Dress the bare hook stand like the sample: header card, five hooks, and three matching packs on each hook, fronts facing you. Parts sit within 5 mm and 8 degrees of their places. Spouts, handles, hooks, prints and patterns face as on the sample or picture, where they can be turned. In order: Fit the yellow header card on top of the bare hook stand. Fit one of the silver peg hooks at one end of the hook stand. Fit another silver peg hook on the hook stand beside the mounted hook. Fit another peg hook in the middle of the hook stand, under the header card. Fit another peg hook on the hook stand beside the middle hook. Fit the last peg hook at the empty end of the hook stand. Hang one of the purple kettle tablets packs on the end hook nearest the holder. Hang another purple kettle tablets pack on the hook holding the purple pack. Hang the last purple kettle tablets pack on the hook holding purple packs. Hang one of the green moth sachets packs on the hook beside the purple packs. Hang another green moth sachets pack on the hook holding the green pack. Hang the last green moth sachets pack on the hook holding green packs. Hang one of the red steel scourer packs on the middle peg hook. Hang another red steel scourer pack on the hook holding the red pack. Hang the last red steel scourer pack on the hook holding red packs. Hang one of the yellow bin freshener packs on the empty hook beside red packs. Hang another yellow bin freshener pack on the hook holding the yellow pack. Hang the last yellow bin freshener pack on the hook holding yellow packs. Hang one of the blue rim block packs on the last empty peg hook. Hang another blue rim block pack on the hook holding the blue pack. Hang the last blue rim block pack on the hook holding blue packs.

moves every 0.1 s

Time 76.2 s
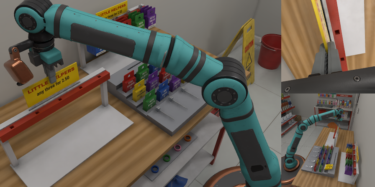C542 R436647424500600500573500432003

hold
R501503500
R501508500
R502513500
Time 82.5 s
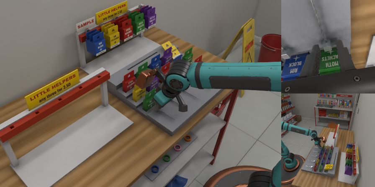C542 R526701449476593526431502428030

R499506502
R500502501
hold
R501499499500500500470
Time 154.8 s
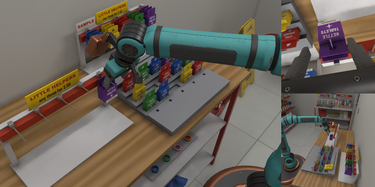C542 R486657440470591528431500427069

R532478521
R536491533500499500500
R538504543
R538511548
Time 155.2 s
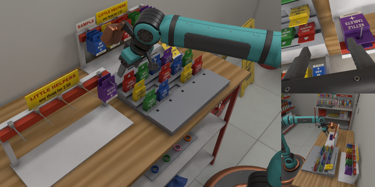C542 R498655452470591528432500427069

R538515551
R538516552501500500500
R538517552501499500500
R538516551
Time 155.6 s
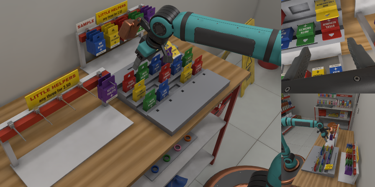C542 R511661471470591528433500426069

R538516551
R538516551501500500500
R538516551
R538517551501500500500
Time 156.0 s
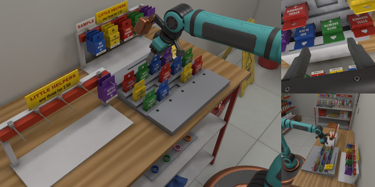C542 R523667489469591528433500426069

R538516551501499500500
R538516551
R536515548
R533515545501500500500
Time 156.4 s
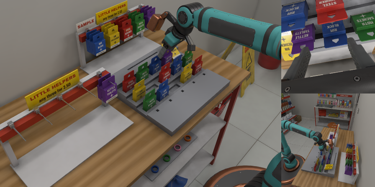C542 R536673507469591527434500425069

R528512538
R523510531
R517507522
R512504515
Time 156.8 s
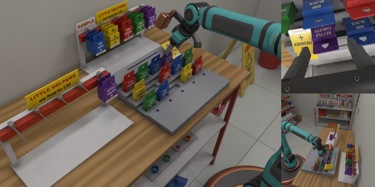C542 R544677518468591528434500425069

R507501508
hold
hold
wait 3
R500498498
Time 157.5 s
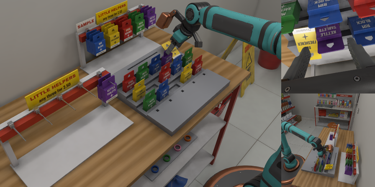C542 R545677520469591528434500425069

R500498497
hold
R500499498
hold
hold
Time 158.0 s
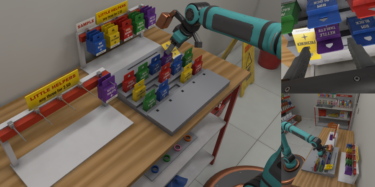C542 R544677520469591528434500425069

R499504501
R497510502
R494518505
R492523507
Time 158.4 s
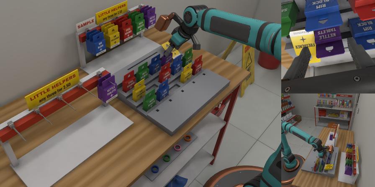C542 R543682521469591528434500425069

R491525507
R492522506
R495517504
R497511503
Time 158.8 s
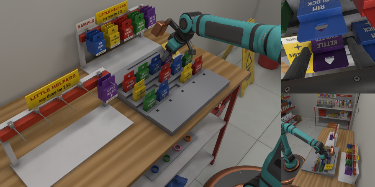C542 R540690523469591528434500425069

R498506501
hold
R500499499
R501498499500500500497
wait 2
